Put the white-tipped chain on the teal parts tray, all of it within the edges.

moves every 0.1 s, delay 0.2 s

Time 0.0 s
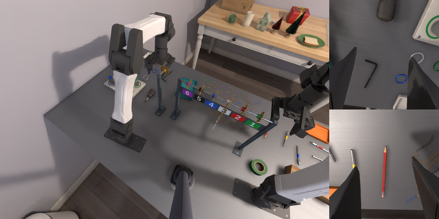C556 R614630312498600499408499540075 L487634391500600499408500539075

hold
L499495500501501499500
L498488500503502497500
L499474498507504494500
L500458495511506491500
L503447489514508489500
L508442483515509489500
L513442478516508489500
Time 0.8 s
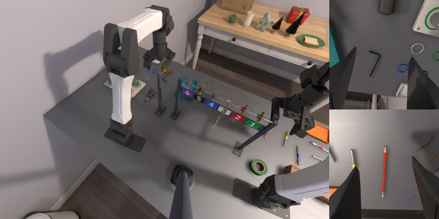C556 R614630312498600499408499540075 L488624390507599508411503545075

L519444473516508489500
L522446469517508489500
L523448464517507489500
L522450459518506489500
L520454455518506489500
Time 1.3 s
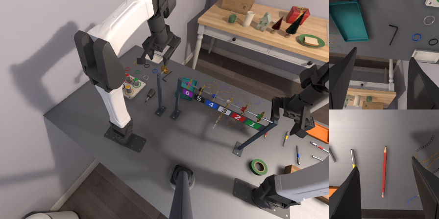C556 R614630312498600499408499540075 L495599379525592529418505557075

L516462451517507488500
L512474448516507488500
L509488445515507488500
L507500442514508488500
L506514444512509488500
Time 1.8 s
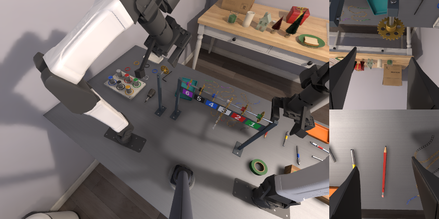C556 R614630312498600499408499540075 L504582356546575548426503567075

L507526450510509487500
L511537457508510487500
L518542462508510487500
L525545466508510487500
L531544470508509487500
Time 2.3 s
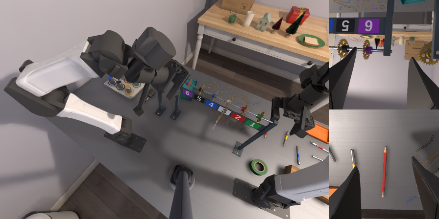C556 R614630312498600499408499540075 L508592332566555551437504578075

L535541475508508488500
L537538478509507489500
L538535481509506490500
L537533484508505491500
L534530487508504493500
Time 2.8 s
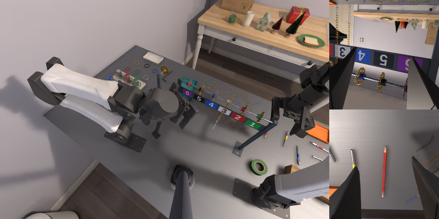C556 R614630312498600499408499540075 L524611320581534547449504586075

L530527490507503494500
L524523492506502495500
L516517495504502496500
L508511497503501498500
hold
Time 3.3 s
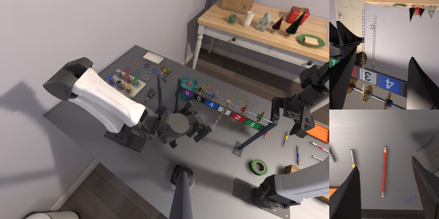C556 R614630312498600499408499540075 L539622314588519544455501589075

L500506500
hold
L498505500501500501490
L502503500
L508500501501500501481
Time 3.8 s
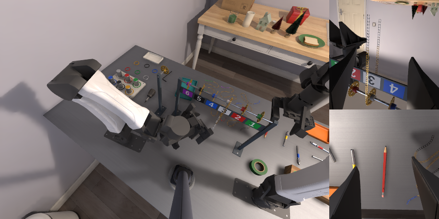C556 R614630312498600499408499540075 L540623314588517544455501589075

L516497500
L524490500500500500485
L527486500
L527486500500500499490
L524490500
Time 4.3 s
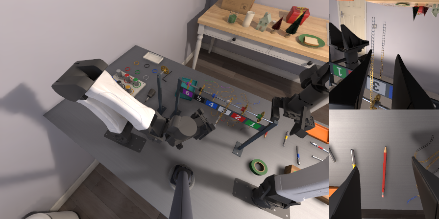C556 R614630312498600499408499540075 L546623314588518544455500589035

L521493500
L515495500
hold
hold
L503500500501500501476
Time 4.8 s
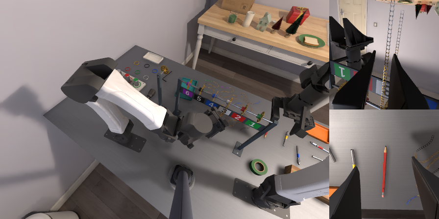C556 R614630312498600499408499540075 L555618314588517544455501589025

hold
hold
hold
hold
hold
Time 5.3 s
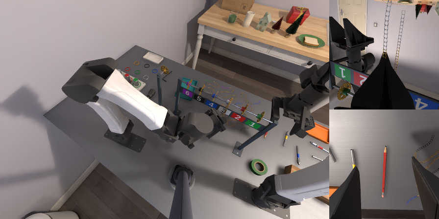C556 R614630312498600499408499540075 L555618314588517544455501589000

hold
hold
hold
hold
hold
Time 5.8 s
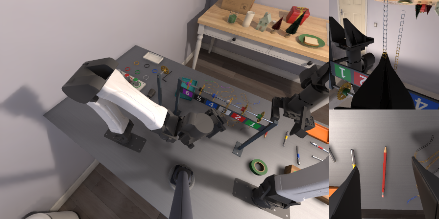C556 R614630312498600499408499540075 L555618314588517544455501589000

hold
hold
hold
hold
hold
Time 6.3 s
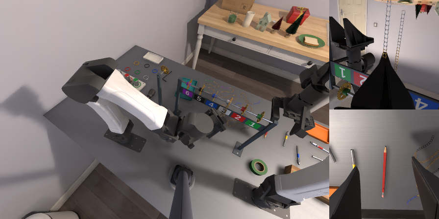C556 R614630312498600499408499540075 L555618314588517544455501589000

hold
hold
hold
hold
L496495498502501502500
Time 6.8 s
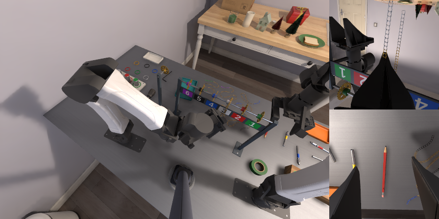C556 R614630312498600499408499540075 L555618314588517544455501589000

L489490495
L480480492503502503500
L476469488504503502500
L479455490505504502500
L485444493506504501500
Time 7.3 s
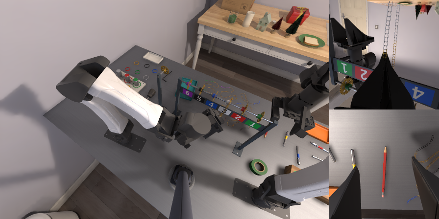C556 R614630312498600499408499540075 L550616311588520543457497590000

L491434496507504501500
L496431499506503501500
L498430500506503501500
L500431500506503501500
L506438508507503503500
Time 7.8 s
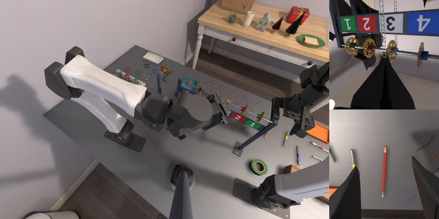C556 R614630312498600499408499540075 L546590309590519539463487592000

L514448519507502505500
L519465533507500508500
L520480546507498510500
L514493555506497512500
L505500559505497512500
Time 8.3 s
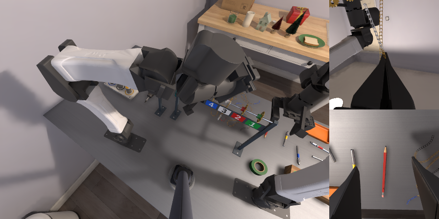C556 R614630312498600499408499540075 L551566317590521539466475591000

L494504560505497512500
L486505559505497512500
L480506558504496513500
L476507557504496514500
L473509557504496514500
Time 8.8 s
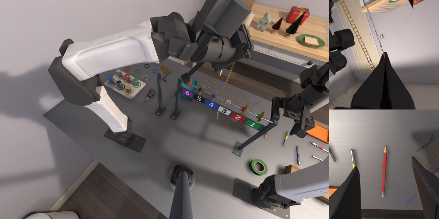C556 R614630312498600499408499540075 L550567345582534546468462587000

L471510557504496514500
L471509555503496513500
L473509552503497513500
L475507547503497511500
L478506541502497510500
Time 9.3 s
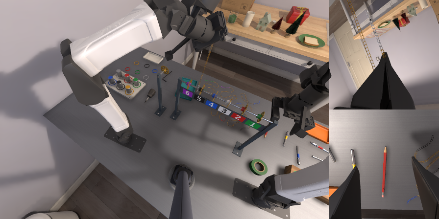C556 R614630312498600499408499540075 L537572371570548553472450582000

L480505536502498509500
L483505531502498508500
L486505525501499506500
L490504520501499505500
L494502514
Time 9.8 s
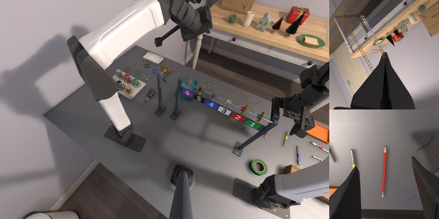C556 R614630312498600499408499540075 L527575389560555558476443579000

L496501509500500502500
hold
hold
hold
hold
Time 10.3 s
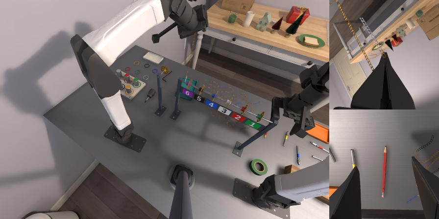C556 R614630312498600499408499540075 L524576393557557559477442578000

L501500502
hold
hold
hold
hold
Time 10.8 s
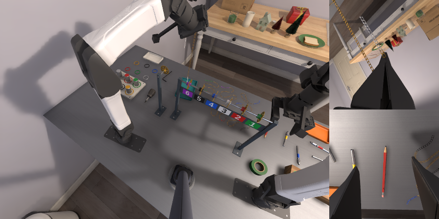C556 R614630312498600499408499540075 L525576393557557559477442578000

hold
hold
hold
hold
hold
